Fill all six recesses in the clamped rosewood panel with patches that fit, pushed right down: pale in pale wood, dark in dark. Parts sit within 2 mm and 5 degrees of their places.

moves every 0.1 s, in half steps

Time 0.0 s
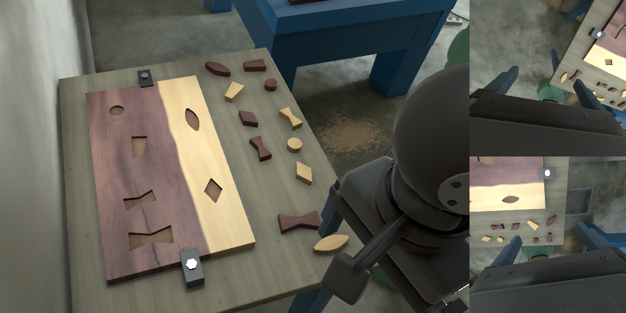C551 R482607435500600500453500588110e528571551 L535598288500600500453500588110e658561262

R503496500 L503498500
R509502498500502500500 L503490500
R517510498500504500460 L503480500
R533526497500510500460 L503462500
R548542497500518500460 L503444500
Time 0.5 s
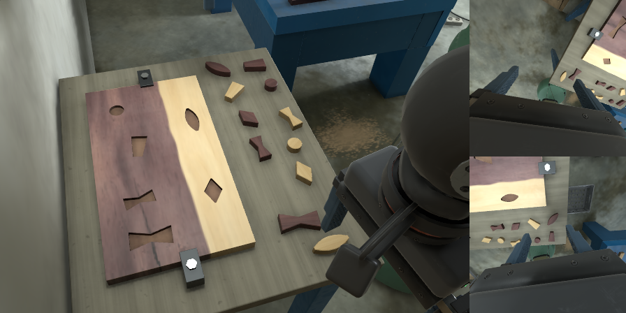C551 R487611434500600500458500591059e529572552 L535592288500600500453500588110e658560262

R563558495500526500474 L503430500
R574570492500530500500e498520507 L503428500
R578574491500532500500e498520507 L503440500
R581576491500532500500e496522501 L503458500
R584576491500532500500e493526495 L504478499
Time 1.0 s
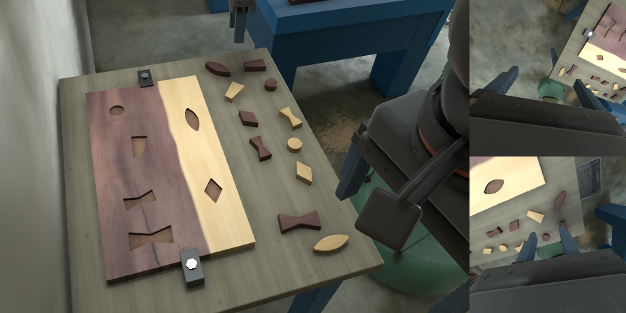C551 R504629432500600500482500598044e530577556 L535579288500600500453500588110e657554265

R584576491500532500500e493524498
R578566491499530499500e492520491 L501496499
R573554491499526499500 L503496500
R560540494500520500500
R543524496500514500500
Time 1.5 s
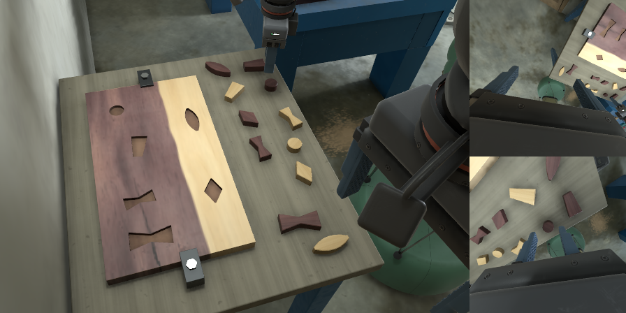C551 R524646430500600500508500600044e529581556 L535577288500600500453500588110e656554265

R523508498
R510502499
hold
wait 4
R503496500 L504496499
R503494500 L506494500
